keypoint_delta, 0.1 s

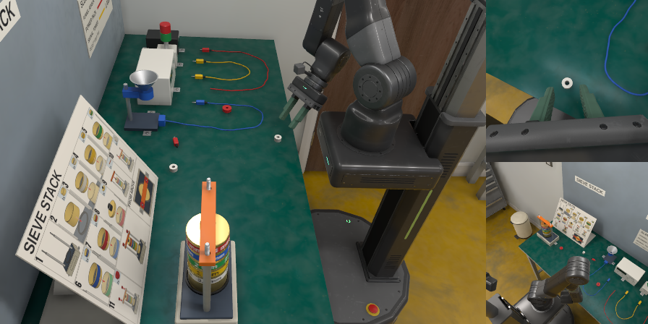R 182 737 989, -49 81 -32, -54 0 84, 38. Base. Camera 1602, 4 68 73, 100 -6 0

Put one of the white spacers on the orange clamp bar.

R497511500500501499499501499 B500500500
